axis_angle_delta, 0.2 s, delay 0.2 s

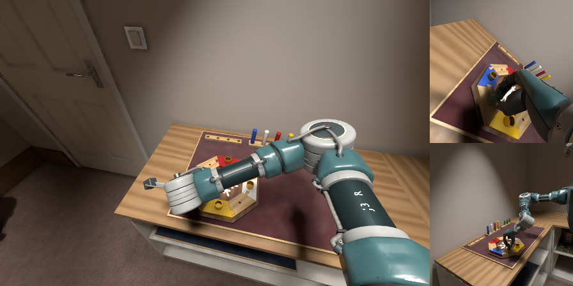R 440 70 89, 9 -5 -99, 98 -16 9, 13, tips 15 32 124, 24 58 125, 7 61 126, -10 42 56, -22 42 51. Base. Camera 135 3 610, 72 4 -70, 5 -100 0

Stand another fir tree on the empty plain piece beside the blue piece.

position: 0.1 -0.1 1.1; gripper: 3.3; thumb: 0.0 -0.9 0.0; index: 0.0 1.2 0.0; middle: 0.0 1.0 0.0; ring: 0.0 -0.1 0.6; little: 0.0 -0.2 0.5
base: 0.0 0.0 0.0
